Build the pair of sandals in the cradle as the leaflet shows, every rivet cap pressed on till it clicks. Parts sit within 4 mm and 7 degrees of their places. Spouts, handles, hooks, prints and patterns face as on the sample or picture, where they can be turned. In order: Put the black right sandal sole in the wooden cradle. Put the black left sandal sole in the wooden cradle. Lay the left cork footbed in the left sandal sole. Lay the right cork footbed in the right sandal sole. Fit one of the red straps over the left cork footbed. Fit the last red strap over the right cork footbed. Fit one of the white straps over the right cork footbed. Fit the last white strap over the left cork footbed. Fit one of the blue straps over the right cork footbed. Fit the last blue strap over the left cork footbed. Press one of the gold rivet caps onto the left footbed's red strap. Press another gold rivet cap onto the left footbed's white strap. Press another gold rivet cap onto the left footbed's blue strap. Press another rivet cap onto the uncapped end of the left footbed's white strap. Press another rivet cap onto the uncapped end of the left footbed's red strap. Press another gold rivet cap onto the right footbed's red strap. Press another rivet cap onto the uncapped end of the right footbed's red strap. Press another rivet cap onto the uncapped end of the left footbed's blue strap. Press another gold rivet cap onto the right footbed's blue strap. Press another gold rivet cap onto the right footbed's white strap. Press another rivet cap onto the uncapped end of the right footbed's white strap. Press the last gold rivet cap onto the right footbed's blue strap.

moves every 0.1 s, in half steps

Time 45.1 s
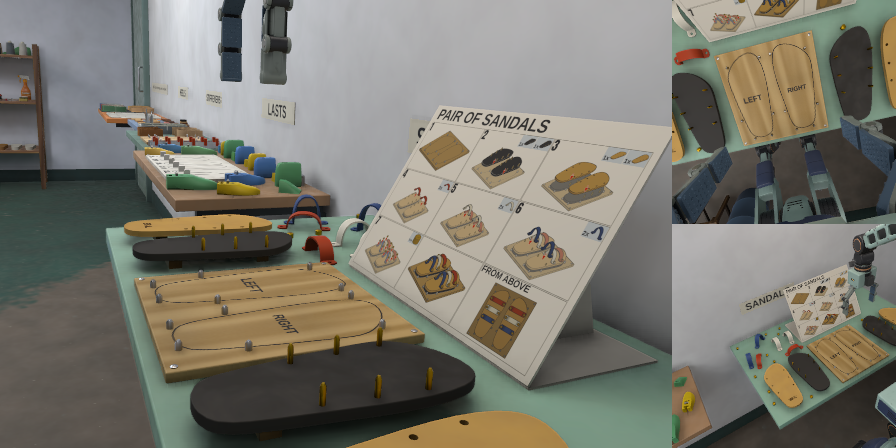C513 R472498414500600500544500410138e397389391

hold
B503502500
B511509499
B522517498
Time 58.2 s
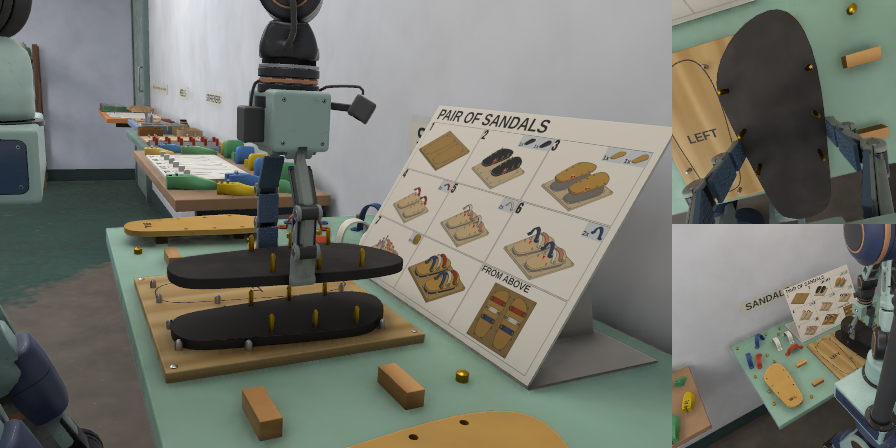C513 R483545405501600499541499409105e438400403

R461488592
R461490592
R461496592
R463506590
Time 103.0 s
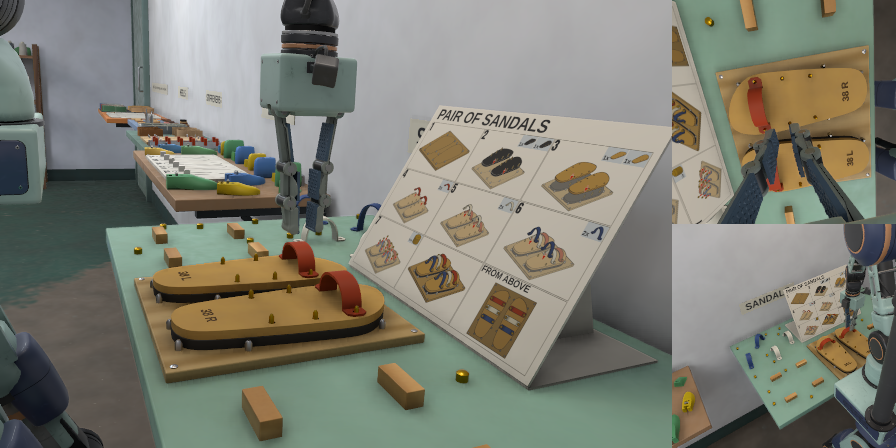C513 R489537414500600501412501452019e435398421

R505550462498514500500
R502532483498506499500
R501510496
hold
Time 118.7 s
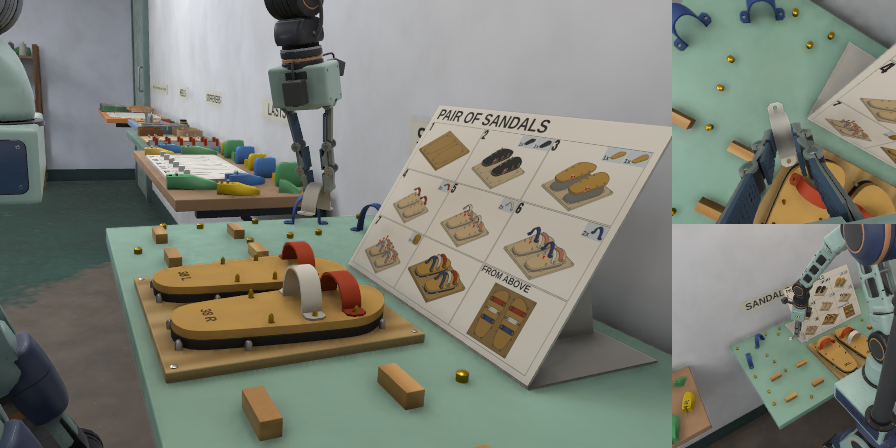C513 R490535479516598513594489467023e438400429

R472492445502464501500
R473494441502462501500
R474496438502462501500
R478500436502464500500
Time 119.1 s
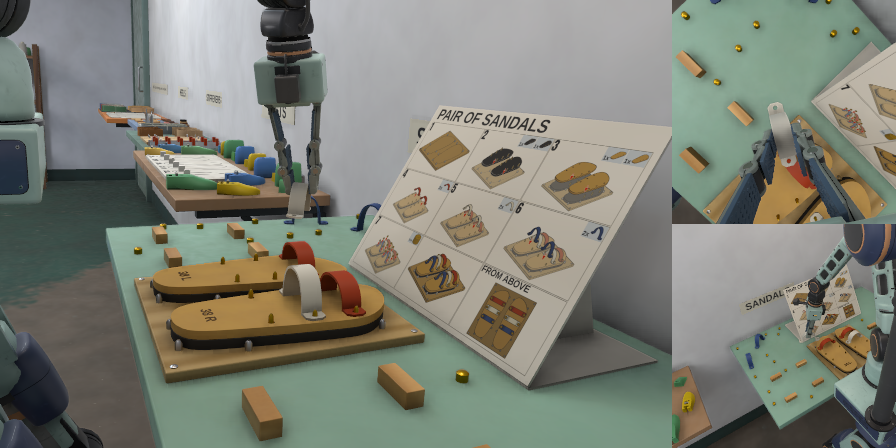C513 R484533466511598519599490494023e435398414

R477502434504464499500e491502422
R477502434504464499500e492506418
R479506431504464499500e490510420
R479516431504464499500e495516423
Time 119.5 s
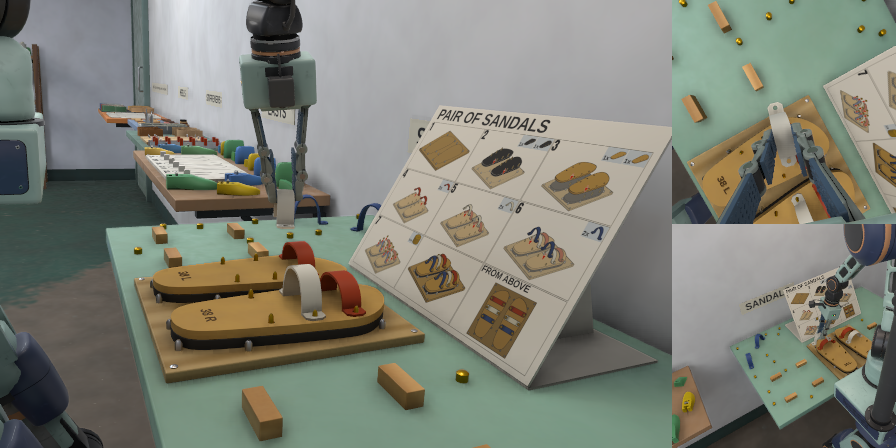C513 R479534451507597524597488521023e433399397

R478526436506466499500
R483540451503474497500
R488548468501482498500
R494534485
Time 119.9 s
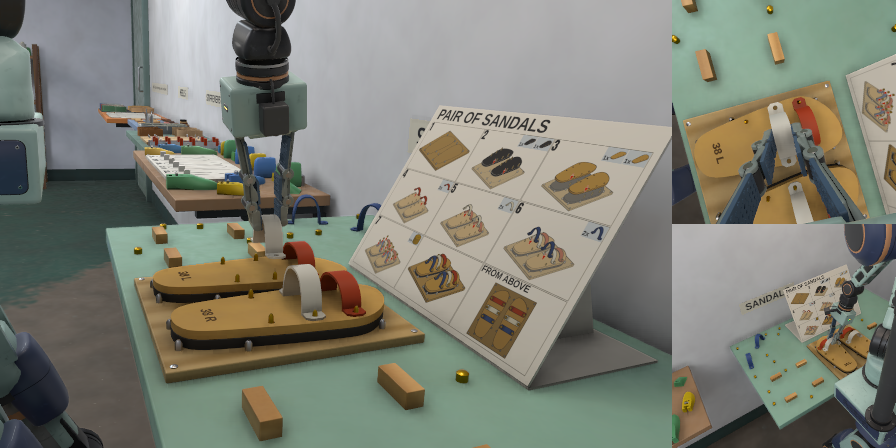C513 R475542440503596528590485540023e436405384

hold
hold
R500498500500500500500
hold
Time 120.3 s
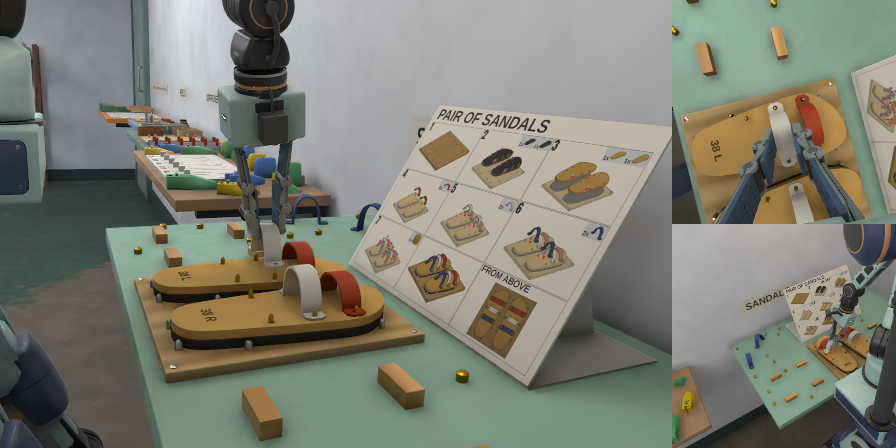C513 R475544439503596528590486541023e437405384

hold
R500502500
R500506500500498500500
R500508500
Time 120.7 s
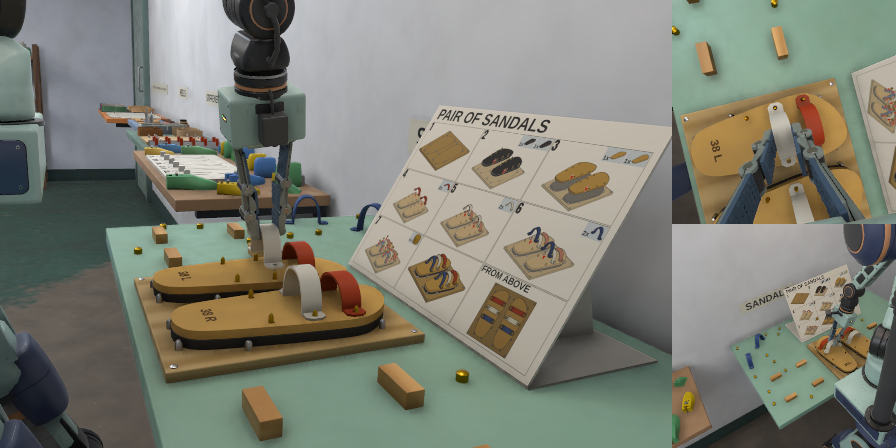C513 R475544439502596528590486542023e437406384

R500510500
R500510500
R500510500
R500510500
